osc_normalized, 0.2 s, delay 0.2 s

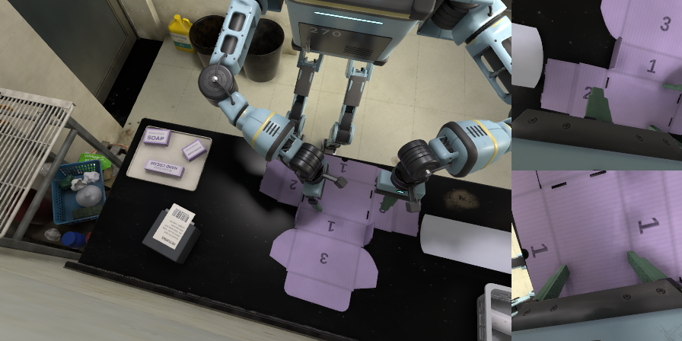R 507 59 17, 0 34 -94, 100 0 0, 107. L 523 236 75, 27 0 -96, 0 -100 0, 0. Base. Camera 845 -9 941, -35 -16 -92, -28 96 -5

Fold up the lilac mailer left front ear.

[0.000, 0.000, 0.000, 0.000, 0.000, 0.000, -0.95, -0.245, 0.133, -0.084, 0.001, 0.066, -0.001, 1.00, 0.000, 0.000, 0.000]
